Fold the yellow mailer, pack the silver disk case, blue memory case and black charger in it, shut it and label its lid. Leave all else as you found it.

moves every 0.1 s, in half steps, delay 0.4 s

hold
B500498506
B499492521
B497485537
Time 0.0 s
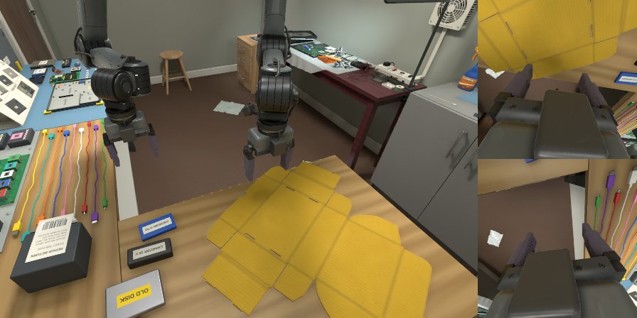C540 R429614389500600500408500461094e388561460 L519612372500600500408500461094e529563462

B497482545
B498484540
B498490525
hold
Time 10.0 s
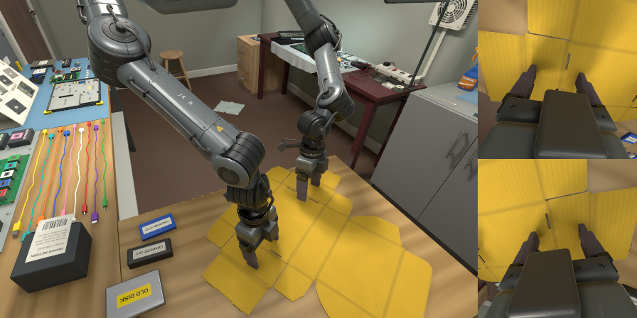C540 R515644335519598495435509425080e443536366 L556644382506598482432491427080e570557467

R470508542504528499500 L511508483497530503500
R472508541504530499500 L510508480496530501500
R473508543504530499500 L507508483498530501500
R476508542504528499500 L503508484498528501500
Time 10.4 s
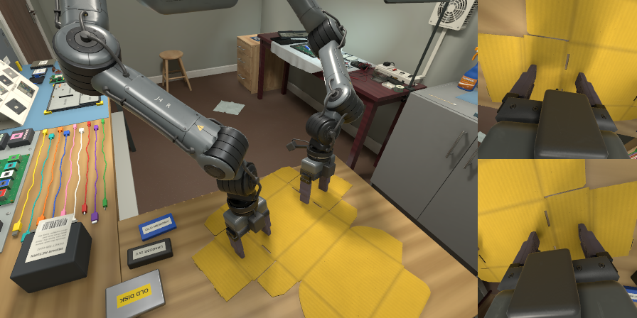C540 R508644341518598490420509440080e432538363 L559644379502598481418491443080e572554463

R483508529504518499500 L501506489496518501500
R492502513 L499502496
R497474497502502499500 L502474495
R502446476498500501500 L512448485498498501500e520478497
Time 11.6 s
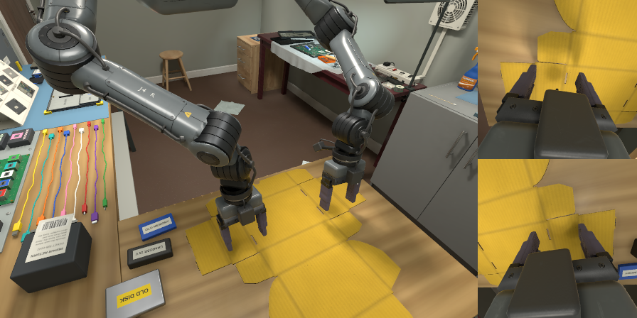C540 R506635332514597481409506459080e432534361 L572636361504597476408494462080e570543447

R501506497 L501504497
R506530487498498501500 L502528495500496500500
R509552484498496501500 L503550497498492501500
R505544490500496500500 L502542499
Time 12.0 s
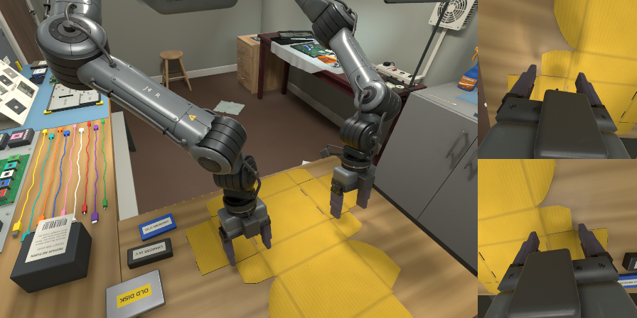C540 R507635328514597479409504458080e433534361 L574635358506597475408496461080e569542445

R503524497 L500524500
R501514497 L499514498
R503512501 L497512499
R508508506 L490508497
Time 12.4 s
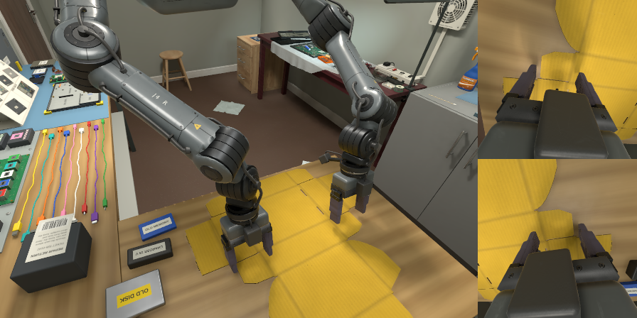C540 R508641325514597479410504457080e438536364 L575641357507597475409496458080e564543443

R518502511 L480502492
R516496509 L480496492
R508486506 L488486496
R511474507501500496500 L487474494498502505500
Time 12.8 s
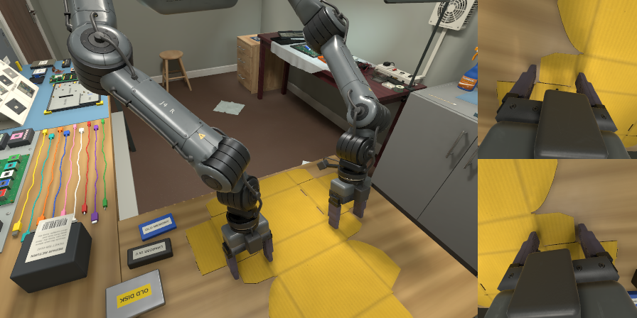C540 R508645325514597479410504456080e441538366 L575645357507597475409496458080e561544441

R515464507504498492500 L485464493496502508500
R520460510506496487500 L480460490496502512500
R524460513506496487500 L475460489494504513500
R521474512505498490500 L480474490495504510500
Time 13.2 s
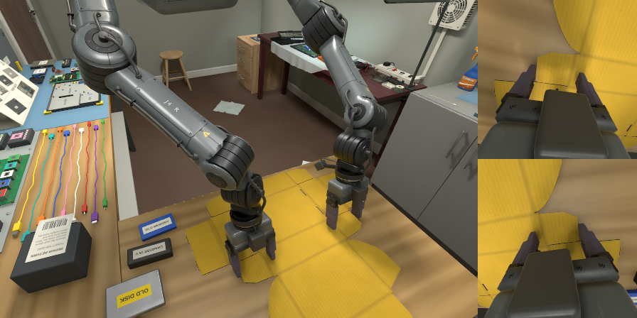C540 R510643326514597478410503456082e440537365 L573643356508597475409497458082e562544442

R513490508
hold
hold
R485522494504496488500e473504495 L513520508493504511500
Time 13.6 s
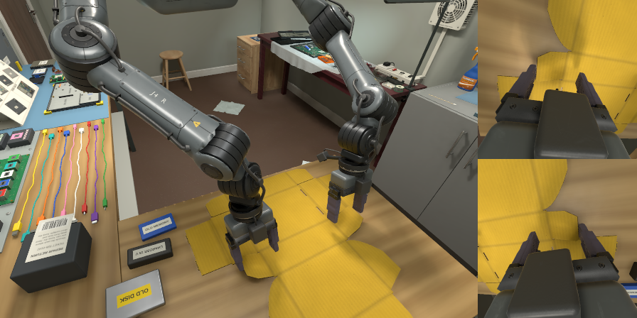C540 R512636327519596481411509455082e436535363 L571636355503596473409491459082e567543445

R466540486510494480500 L532538519488506521500
R472540493510496480500 L520542516491504522500
R498526501509496482500 L501526502491504518500
R515508506509494482500 L486506490489506517500
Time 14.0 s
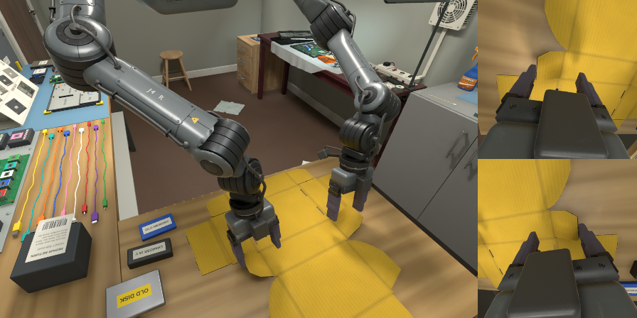C540 R512635327521596482412511454082e433535362 L571635355500596472409489460082e568543445

R518492509508494480500 L483494493489506518500
R522472514503494478500 L471472491485506518500
R527448516499496477488 L466448486481506513488
R540440524494496481500 L457442485483506506500
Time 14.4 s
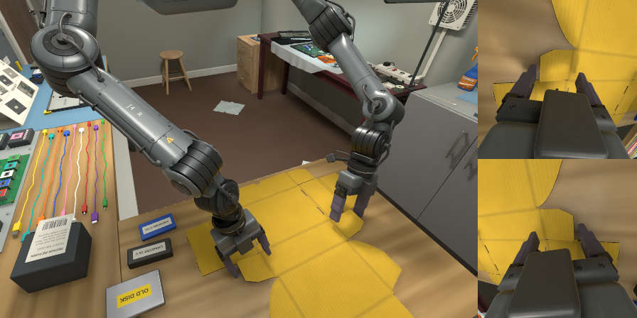C540 R508642326534593489416525453080e428538363 L574642357486593466410474465080e566544444

R541452522492498490469 L458452483487502498469
R540472518492498494500 L461470479490500495500
R542492517492498496460e518500502 L463490479492500496474
R546510522495500498500e536506507 L456510477
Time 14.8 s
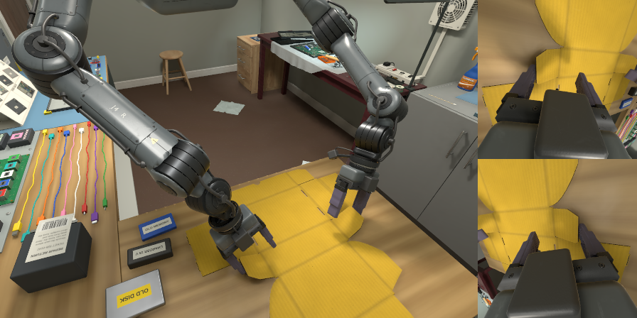C540 R512636328548588492422538450081e420538362 L570636355475587458413461471081e571546451

R550524523 L451526474498500501500
R548540522 L454542476
R536550517 L463550483
R521540512 L478540491
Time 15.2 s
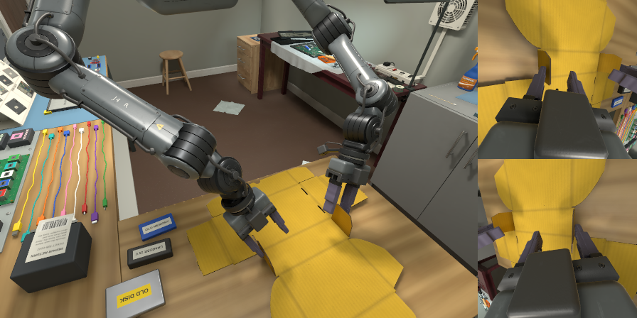C540 R522630333552584487425539447052e423538362 L560630351477584451411461475041e570550455

R508524506 L490524497
R503512501 L497512499
R496500499 L503500503
R478466491 L519466512
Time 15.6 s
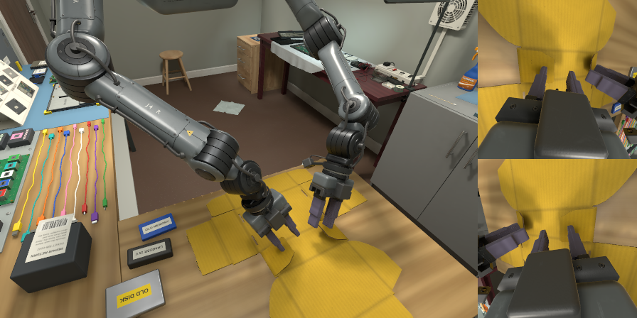C540 R531637336553584487425539447040e432542366 L551637346476584451411461475041e563551450

R454432482501502502511 L541432526501498497511
R433424483496504508500e421452460 L555426544506496492500
R419440498495506516522e428456468 L553440562510494486522
R414474532500506523500e440474485 L530472587516494486500
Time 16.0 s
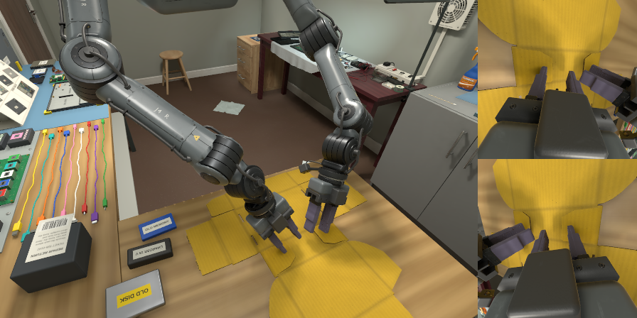C540 R532639337553584487425539447040e431542366 L551639346476584451411461475041e564551451

R416502563504506524531e456490496 L503502607521494488531
R421516578506506523500e469500502 L487518610522494490500
R424524581506506523509e479508505 L482524608522494490514
R431528583503506522500e486514509 L477528605520494489500
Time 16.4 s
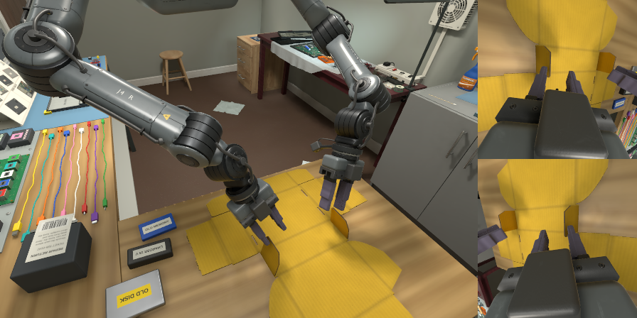C540 R516625336545588483420531449045e415534360 L561625357485588454410469470041e576551465

R436530585501506521504e493518511 L474530602517496488505
R439532587499504522500e500522513 L472532603516496486500
R444530578498504520500e505524513 L473530594514496487500
R466518548500502513500 L483518556508498493500
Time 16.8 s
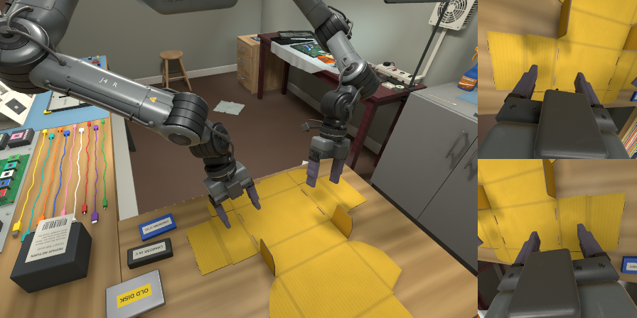C540 R499629353528595485413518453076e409536361 L559629381494595469409482462076e579554477

L495506516
hold
hold
R499530503 L500530500502500499500
